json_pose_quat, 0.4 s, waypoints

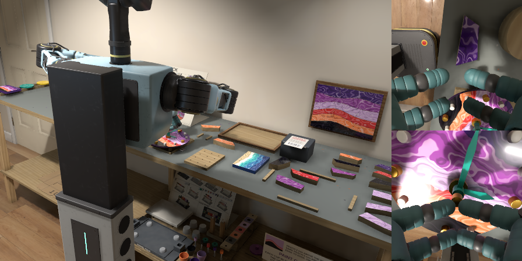R 431 54 74, -6 3 -100, 10 -99 -4, 2, tips 19 -9 109, 19 9 109, -19 6 108, -19 -6 107. L 396 235 126, 0 0 -100, 100 0 0, 14, tips 19 15 109, 19 -15 109, -19 -15 109, -19 15 109. Base. Camera -782 -626 649, 85 38 -38, 42 -91 4
{"right": {"position": [0.431, 0.054, 0.074], "rotation": [0.018, -0.998, -0.049, 0.032], "gripper": 0.002, "thumb": [0.019, -0.009, 0.109], "index": [0.019, 0.009, 0.109], "middle": [-0.019, 0.006, 0.108], "ring": [-0.019, -0.006, 0.107]}, "left": {"position": [0.396, 0.235, 0.126], "rotation": [0.001, 0.705, 0.709, 0.000], "gripper": 0.014, "thumb": [0.019, 0.015, 0.109], "index": [0.019, -0.015, 0.109], "middle": [-0.019, -0.015, 0.109], "ring": [-0.019, 0.015, 0.109]}, "base": [0.000, 0.000, 0.000]}

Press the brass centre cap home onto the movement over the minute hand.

{"right": {"position": [0.430, 0.054, 0.070], "gripper": 0.000, "thumb": [0.019, -0.005, 0.107], "index": [0.019, 0.004, 0.105], "middle": [-0.019, 0.002, 0.105], "ring": [-0.019, -0.002, 0.104]}, "left": {"rotation": [0.000, 0.705, 0.709, 0.000], "middle": [-0.019, -0.014, 0.109]}}
